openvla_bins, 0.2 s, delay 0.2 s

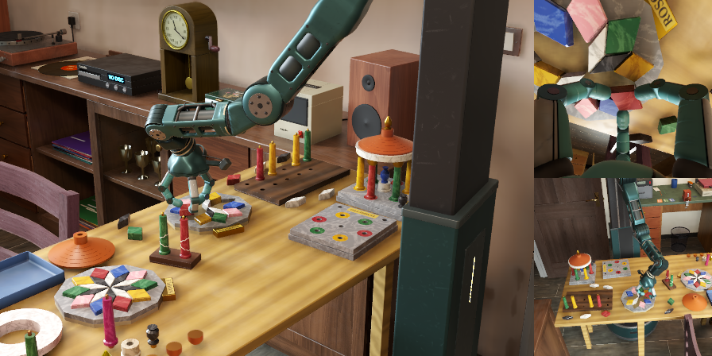R -184 72 1818, 0 93 37, -68 27 -68, 36, tips 0 -27 136, 22 13 136, -22 13 136. Base. Camera 1615, 0 -93 -37

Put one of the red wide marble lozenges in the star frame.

128 133 129 128 128 128 36 128 128 128 128 128 128 128 128 128 128 128 128
